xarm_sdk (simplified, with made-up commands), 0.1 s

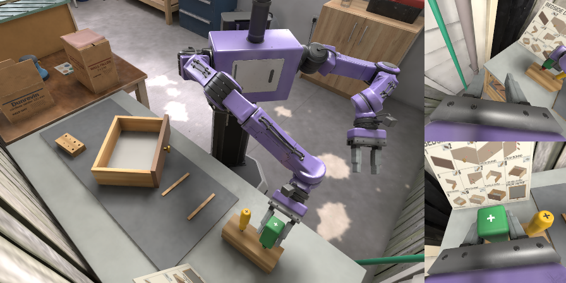R 692 -90 941, 56 -61 -56, -74 -68 -1, 46. L 565 237 1022, 80 -18 -57, -23 -97 0, 45. Base. Camera 938 -313 1624, -66 13 -74, 15 99 4
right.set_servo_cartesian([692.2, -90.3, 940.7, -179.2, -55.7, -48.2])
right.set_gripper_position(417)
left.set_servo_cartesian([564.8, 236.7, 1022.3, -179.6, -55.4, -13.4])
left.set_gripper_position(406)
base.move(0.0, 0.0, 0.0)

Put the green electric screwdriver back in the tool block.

right.set_servo_cartesian([691.3, -90.0, 939.8, -179.2, -55.6, -48.1])
right.set_gripper_position(325)
left.set_servo_cartesian([564.2, 236.8, 1022.6, -179.6, -55.4, -13.4])
